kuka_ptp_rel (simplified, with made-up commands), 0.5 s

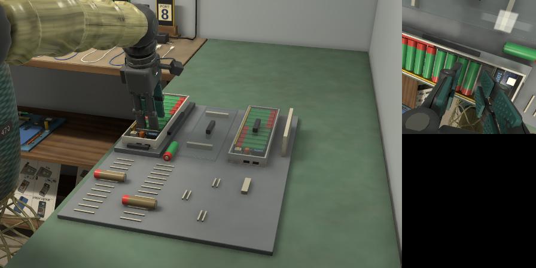R joints 121 26 76 124 -67 -61 -89, 515 108 70, 0 26 -97, 0 -97 -26, 33. Torso joints 458. Camera 879 -876 541, -22 87 -44, 97 25 1

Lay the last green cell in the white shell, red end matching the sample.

PTP_REL {A1 8.36, A2 -1.82, A3 -6.56, A4 3.55, A5 -17.33, A6 -3.89, A7 7.82}
GRIP(75.6)
